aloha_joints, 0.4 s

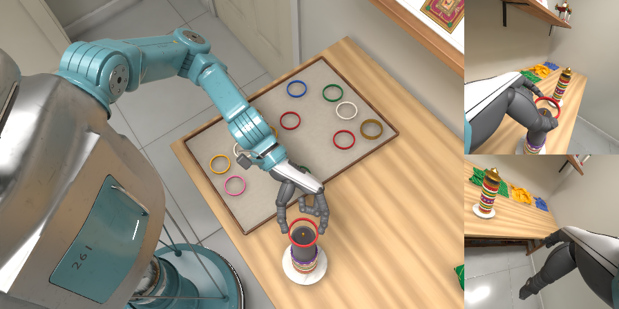R joints 42 48 -26 103 49 -81 20, 526 -316 306, 0 0 -100, 99 15 0, 96, tips 15 -12 123, 21 106 124, 4 106 125. L joints 1 50 -18 128 31 -40 83, 434 180 262, 25 -76 -60, -95 -31 0, 36, tips 17 -11 124, 15 -80 126, 6 -44 66. Torso joints 437. Base. Camera 536 -84 1119, -31 38 -87, 91 38 -15
[0.011, 0.874, -0.318, 2.232, 0.549, -0.704, 1.452, 0.37, 0.017, -0.011, 0.124, 0.015, -0.080, 0.126, 0.006, -0.044, 0.066, 0.741, 0.834, -0.452, 1.805, 0.848, -1.418, 0.343, 1.00, 0.015, -0.012, 0.123, 0.021, 0.106, 0.124, 0.004, 0.106, 0.125, 0.437, 0.000, 0.000, 0.000]

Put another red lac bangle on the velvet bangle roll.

[-0.028, 0.825, -0.359, 2.131, 0.507, -0.597, 1.398, 0.22, 0.017, -0.018, 0.124, 0.016, -0.074, 0.125, 0.006, -0.044, 0.066, 0.741, 0.834, -0.452, 1.805, 0.848, -1.418, 0.343, 1.00, 0.015, -0.012, 0.123, 0.021, 0.106, 0.124, 0.004, 0.106, 0.125, 0.437, 0.000, 0.000, 0.000]
